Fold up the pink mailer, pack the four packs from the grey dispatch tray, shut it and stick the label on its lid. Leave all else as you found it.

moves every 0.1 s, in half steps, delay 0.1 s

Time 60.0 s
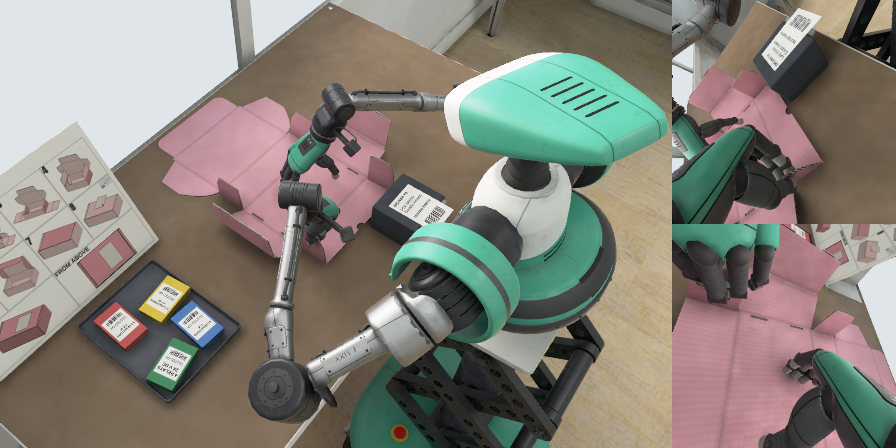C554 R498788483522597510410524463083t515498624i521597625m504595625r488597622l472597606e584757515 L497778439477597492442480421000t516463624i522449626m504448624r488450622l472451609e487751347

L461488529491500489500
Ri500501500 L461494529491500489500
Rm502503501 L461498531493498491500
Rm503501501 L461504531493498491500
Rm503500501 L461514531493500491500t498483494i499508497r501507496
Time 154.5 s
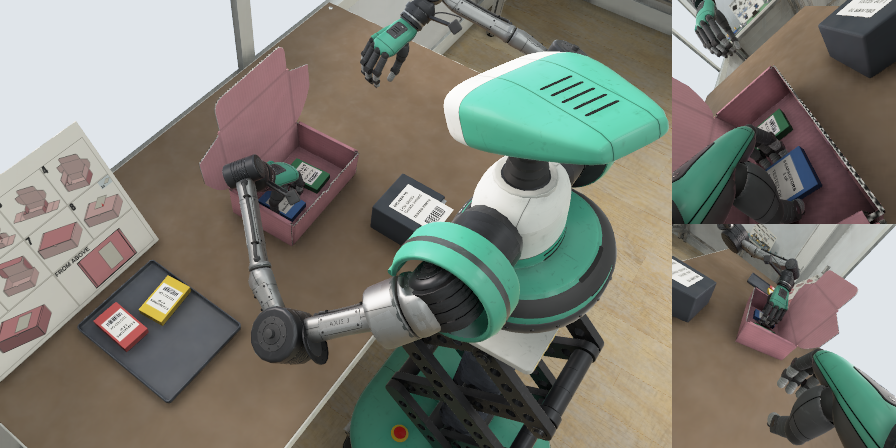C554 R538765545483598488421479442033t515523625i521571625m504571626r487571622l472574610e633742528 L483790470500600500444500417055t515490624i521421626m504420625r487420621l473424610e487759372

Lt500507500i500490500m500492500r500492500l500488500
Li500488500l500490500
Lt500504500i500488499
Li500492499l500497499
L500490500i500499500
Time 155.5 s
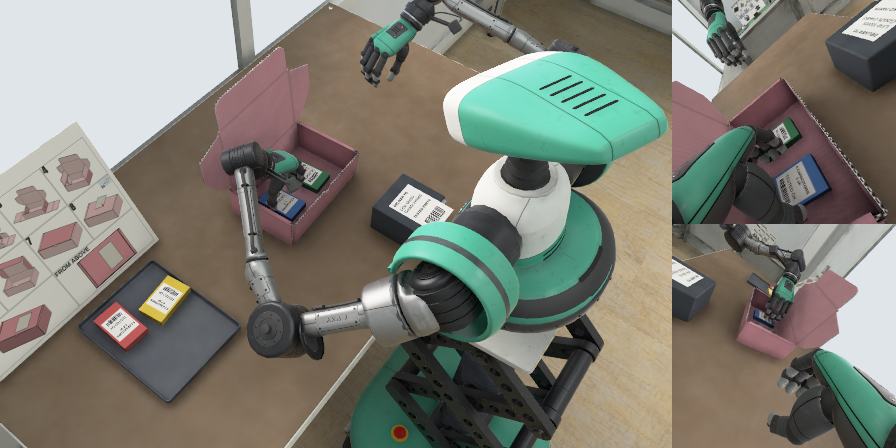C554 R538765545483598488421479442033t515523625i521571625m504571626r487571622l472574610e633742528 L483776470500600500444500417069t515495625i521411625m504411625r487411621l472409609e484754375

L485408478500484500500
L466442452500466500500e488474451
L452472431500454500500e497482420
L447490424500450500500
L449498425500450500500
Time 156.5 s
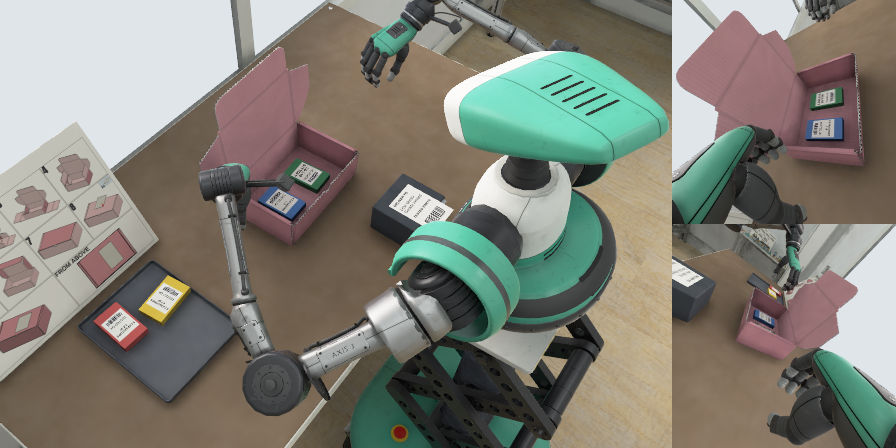C554 R538765545483598488421479442033t515523625i521571625m504571626r487571622l472574610e633742528 L460760440500600500516500401069t515495624i521411625m504412626r487411621l472409609e487743340

L438512439498450500500
L435514441498450500500
L433518443500448502500
L433520443500448502500
L433522445500450500500
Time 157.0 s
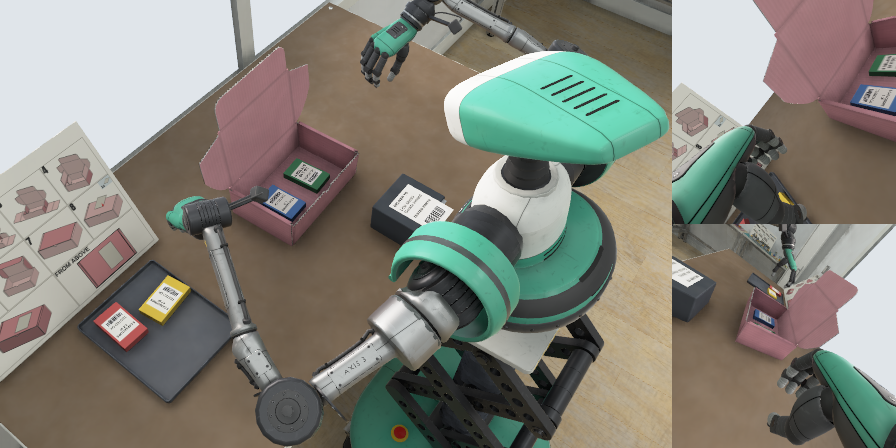C554 R538765545483598488421479442033t515523625i521571625m504571626r487571622l472574610e633742528 L443764424500600500560500420069t515495624i521411625m504412626r487411621l472409609e492736329

L431522446500450500500
L438534451498454502500
L453558461498464502500
L471556477498478500500
L489530489
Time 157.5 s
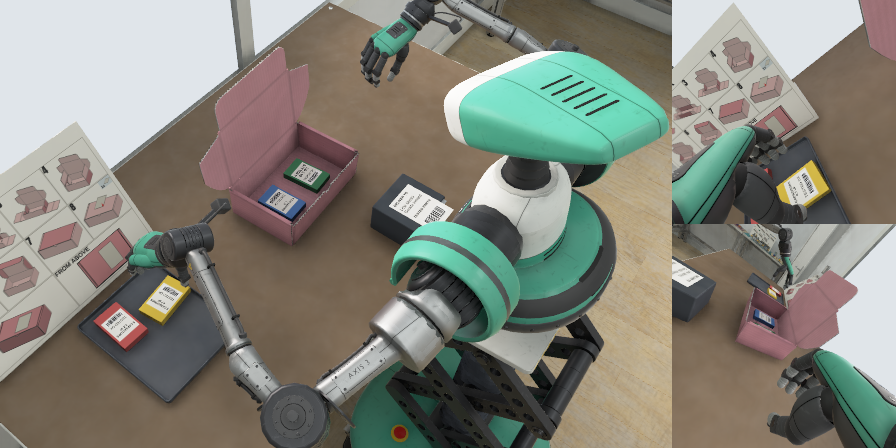C554 R538765545483598488421479442033t515523625i521571625m504571626r487571622l472574610e633742528 L427775411500600500586500449069t515495625i521411625m504412626r487411621l472409609e493737327

L500506498500498502500
L502500500
hold
hold
L498514502t500501500m500499500r500499500l500499500
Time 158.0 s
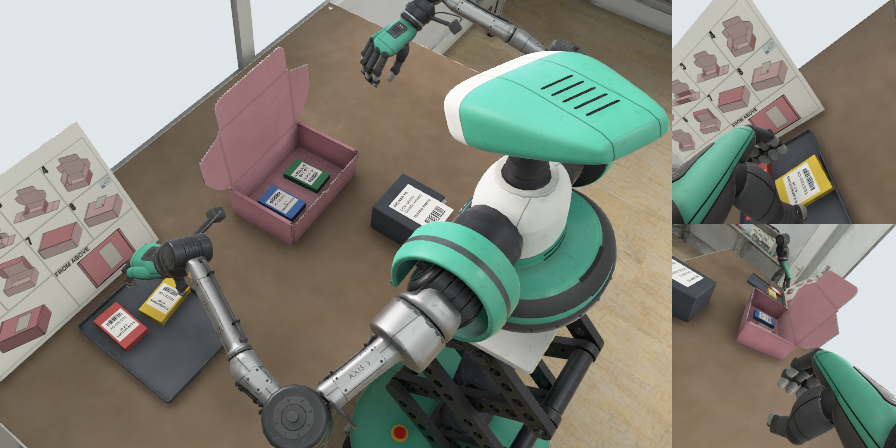C554 R538765545483598488421479442033t515523625i521571625m504571626r487571622l472574610e633742528 L426776411500600500587500451069t515495624i521411625m504412626r487411621l472409609e494737327

L498530502
L498538500
L498538500
L498534500
L500530500
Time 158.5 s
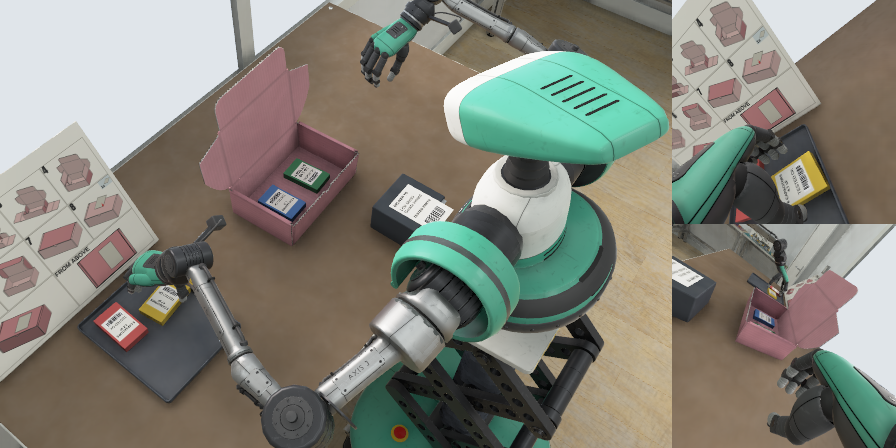C554 R538765545483598488421479442033t515523625i521571625m504571626r487571622l472574610e633742528 L426785411500600500587500451070t515496625i521411625m504411626r487411621l473409609e494739327

L500528500e500500500
L500524500
L500514500
hold
hold
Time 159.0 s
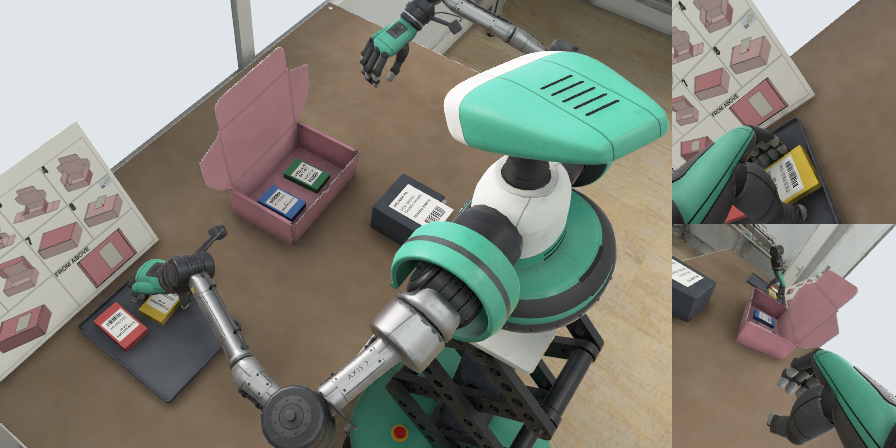C554 R538765545483598488421479442033t515523625i521571625m504571626r487571622l472574610e633742528 L425790411500600500587501451070t515496625i521411625m504411625r487411621l473409609e494740327

hold
L500500500t500498500i500504500m501503500r500503500l500503501
L500498500t500496500i500507500m501505500r500506500l500505501
Lt500496500m500505500l500504500
Lt500496500i500506500m500505500r500505500
Lt500496500i500506500m500505500r500505500l499498499
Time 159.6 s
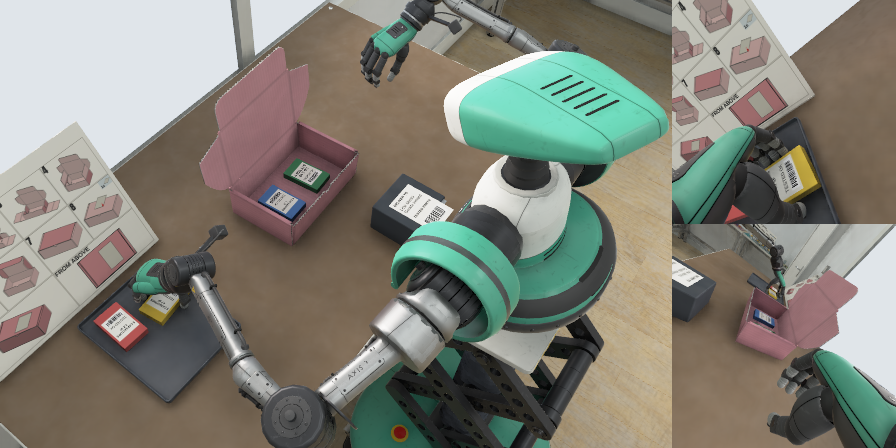C554 R538765545483598488421479442033t515523625i521571625m504571626r487571622l472574610e633742528 L426790411500600500587500451061t515492625i521418625m504415625r487416621l474417611e494740327

Lt500496500m500505500r500505500l499497498
Lt500496500i500505500m500505500r500505500l499492498
Lt500501500i500499500m500505500r500505500
Lm500505500r501500500
Lt500494500i500502500m500501500r501500500
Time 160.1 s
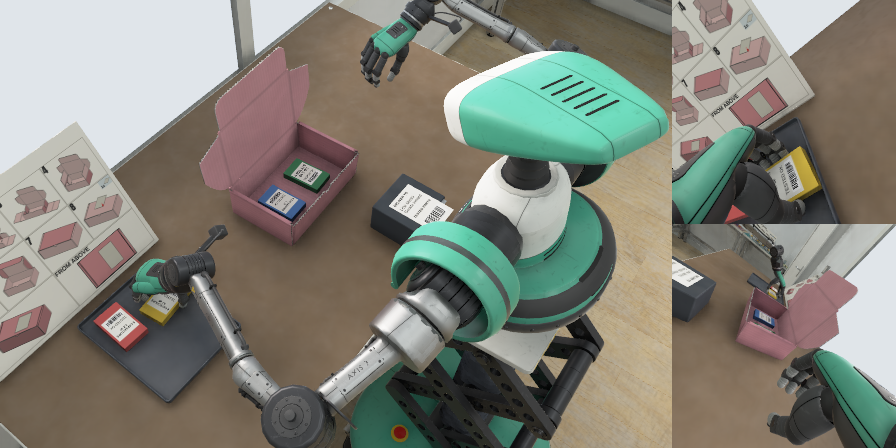C554 R538765545483598488421479442033t515523625i521571625m504571626r487571622l472574610e633742528 L426790411500600500587500451055t515491625i521422625m504422625r487423621l473411609e494740328

Lt501481498i499509499m500502499r500502500
Lt501470495i499514498m500505498l500501500
Lt501470495i499515498m500508498r500504500
Lt501470494i500517497m500510498l500502501
Lr500505499l500502501
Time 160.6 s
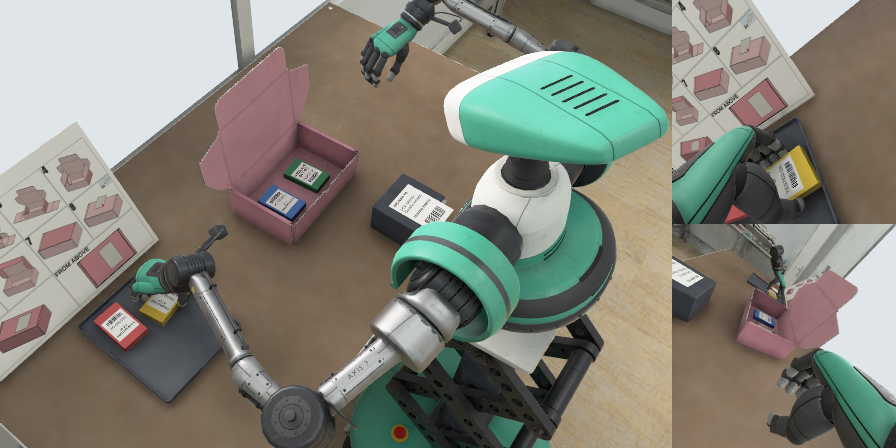C554 R538765545483598488421479442033t515523625i521571625m504571626r487571622l472574610e633742528 L426790411500600500587500451051t516487624i521422625m504422625r488422622l473411609e494740328

hold
Ll500501500
L500498500t500470494l500499500
L500486500
L500468500
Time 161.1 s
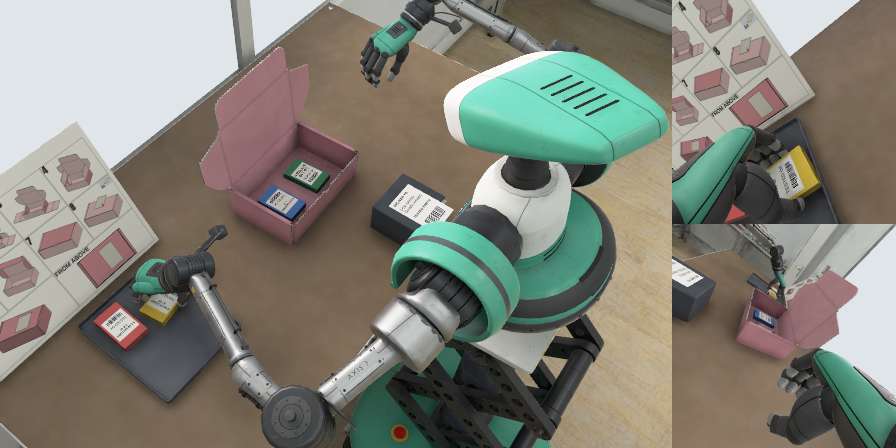C554 R538765545483598488421479442033t515523625i521571625m504571626r487571622l472574610e633742528 L426790411500600500587500451050t516488625i521423625m504422625r487423621l473414610e494740328

L502436500
L506410503500504500500
L526402519500516500500
L551412538500528498500
L573434556500540498500
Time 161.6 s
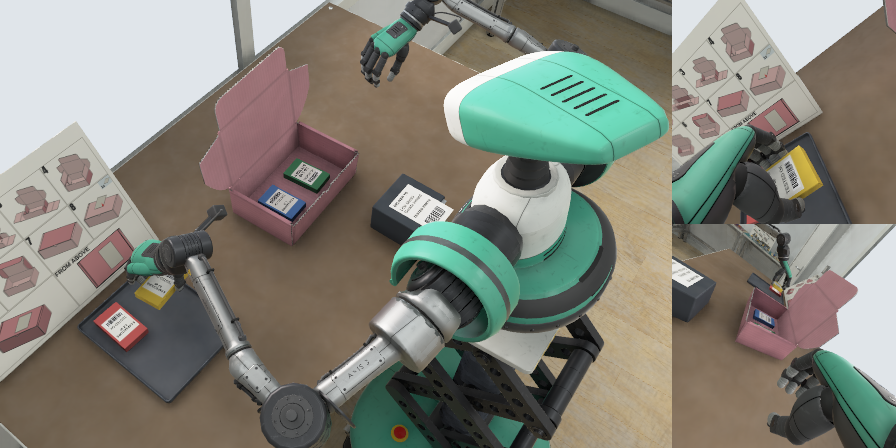C554 R538765545483598488421479442033t515523625i521571625m504571626r487571622l472574610e633742528 L429770414499600500583501444050t516488625i521423625m504422625r487423621l473412610e493735328

L587454568500550500500
L591464572500554500500
L591466574500554498500t499470494
L588472578500554498500
L584478585500554498500
